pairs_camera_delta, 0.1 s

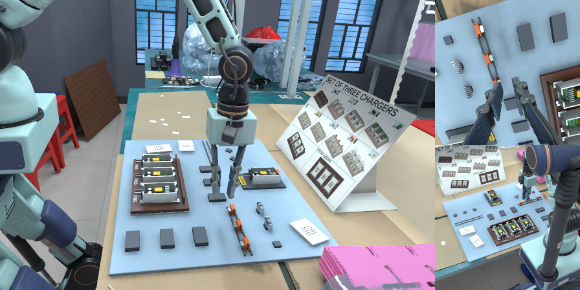R 14 99 765, -9 91 41, -98 0 -20, 21. Base. Camera 489, 8 -91 -41

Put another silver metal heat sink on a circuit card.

position x=+52 y=+11 z=-14 rotation rx=+0.0 ry=+0.2 rz=-0.5 | base forward=+0 left=+0 turn_left=+0.0
